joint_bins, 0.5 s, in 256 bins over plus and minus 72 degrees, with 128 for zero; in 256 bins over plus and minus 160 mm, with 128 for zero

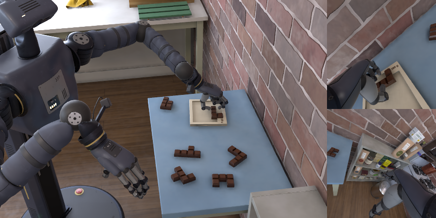R joints 81 53 -51 107 -114 97 -137, 555 -266 270, 0 0 -100, 100 0 0, 96, tips 15 -12 123, 21 106 124, 4 106 125, -13 107 122, -28 104 102. L joints 65 72 -79 105 39 -59 73, 568 418 29, 10 2 -99, -91 -41 -10, 17, tips 17 -25 106, 17 -70 108, 6 -43 73, -10 -40 63, -22 -40 56. Torso joints 618. Camera 975 -846 1022, -37 71 -60, 90 43 -4

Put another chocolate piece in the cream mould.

128 128 128 128 128 128 128 255 128 128 128 128 128 128 128 128 128 128 128 128 128 128 128 133 120 130 124 141 134 101 44 128 128 128 128 128 128 128 128 128 128 128 130 128 128 129 128
